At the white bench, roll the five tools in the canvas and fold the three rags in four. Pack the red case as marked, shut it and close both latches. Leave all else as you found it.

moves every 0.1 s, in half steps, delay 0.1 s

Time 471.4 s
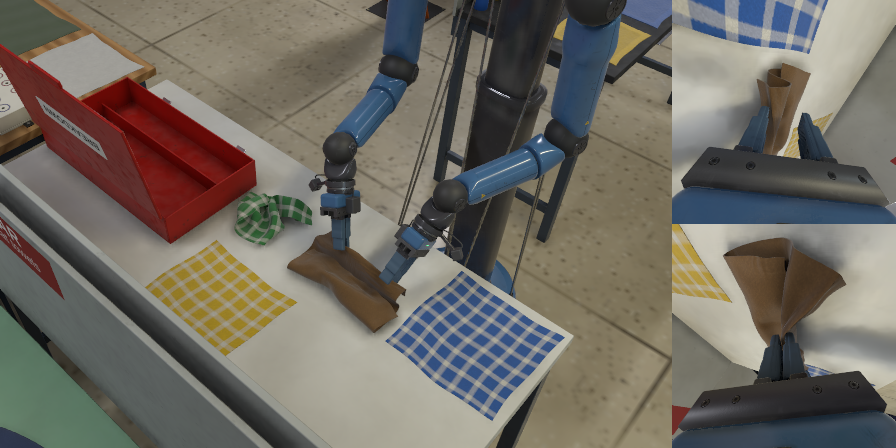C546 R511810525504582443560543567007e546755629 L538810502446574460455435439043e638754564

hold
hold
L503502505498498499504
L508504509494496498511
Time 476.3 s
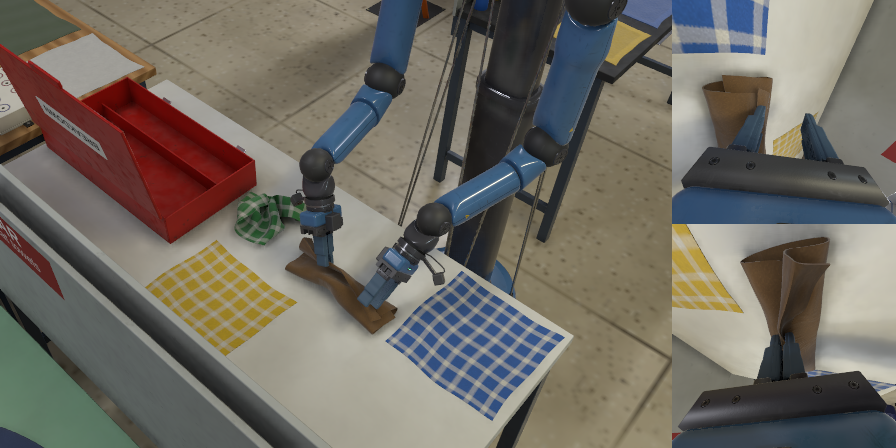C546 R502813515511587452564531571007e537753612 L526811485441565452456425451051e625755557

R490500490509500492500 L492502491
R492500491510500490500 L493502492
R493502492510500490500 L493500492
R491502493509500492500 L492500491
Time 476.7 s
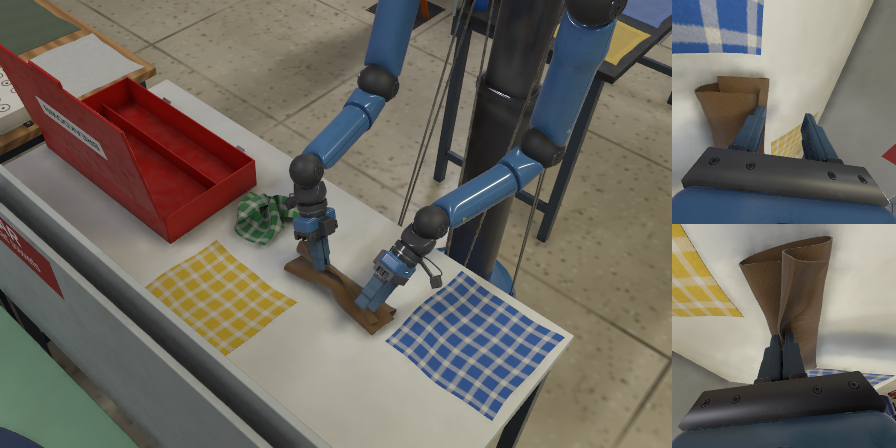C546 R500813513517589458566521573007e532750606 L524812483442565452456425451051e623755556

R491500493509500492500 L492502491
R492500491509500492500 L492502491
R492502491509500492500 L492502491
R492504491509500492500 L492504491
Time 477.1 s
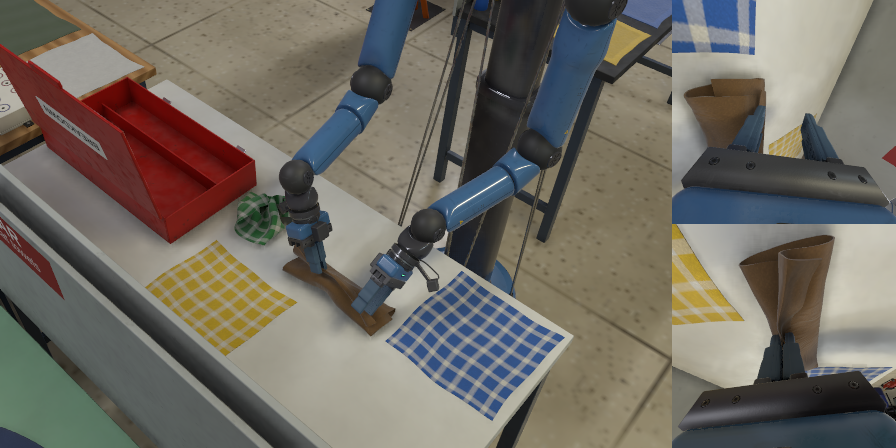C546 R499814511523591465566512574007e527747599 L522812481441565452456425451052e621755554

R492504491510500490500 L492504491
R491504493510500490500 L493504492
R491504493509500492500 L493506492
R492504494511500493500 L493506492
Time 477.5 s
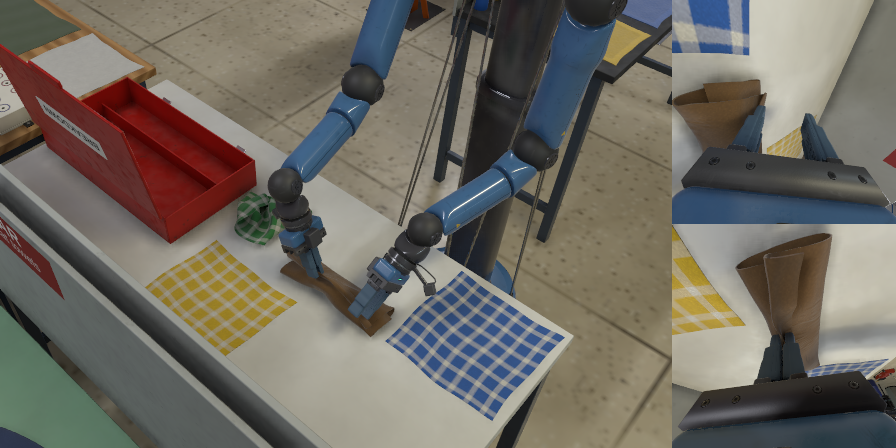C546 R497815509530591472567501574007e522742592 L521813479441565452456425451052e619754552

R493504492511500493500 L493506492
R495504493508502493500 L494504495
R495504496505502494500 L495504496
R495502496504500495500 L495504496
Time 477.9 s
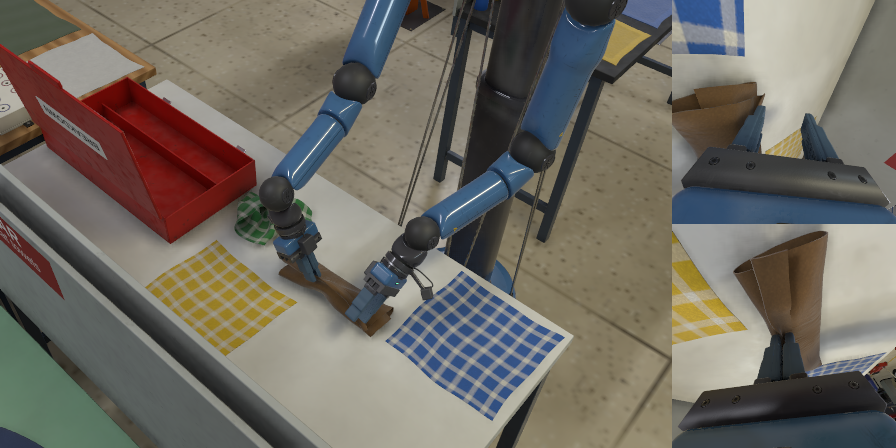C546 R496816508535591478567492574007e517736584 L519814478441565452456425451052e616754551

hold
hold
hold
R500500500
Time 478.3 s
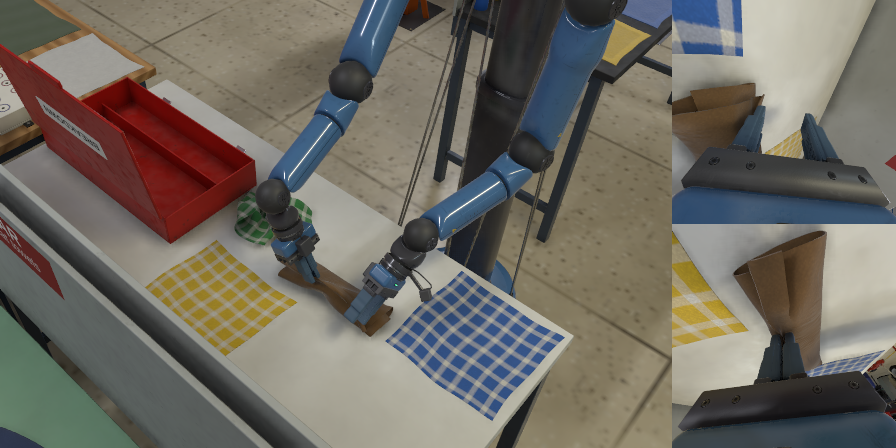C546 R495817507537591479567490574006e515733581 L519815477441565452456425451052e616754550

hold
R500500500500500500517
hold
hold
hold
